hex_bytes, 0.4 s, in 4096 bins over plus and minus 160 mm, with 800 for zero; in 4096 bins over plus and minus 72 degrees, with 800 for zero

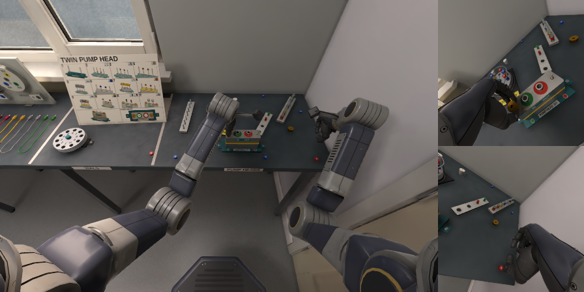R 363 508 440, -1 100 -1, 24 1 97, 5, tips 17 32 107, 18 62 108, 6 43 74, -9 40 66, -21 39 59. L 39 535 493, -1 100 -1, -12 -1 -99, 19, tips 16 -29 124, 24 -63 125, 6 -63 125, -10 -40 61, -21 -39 55. Base. Head 0 52. Camera 636, 0 79 61, 100 0 0

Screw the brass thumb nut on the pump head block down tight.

8047FF7FE800800800F358008008008008008008008008008008008008008008007F77FE7F37FE804CA4F497FE8468168017DB8098027D780D8038037ED7F17FE7E2800800800800800
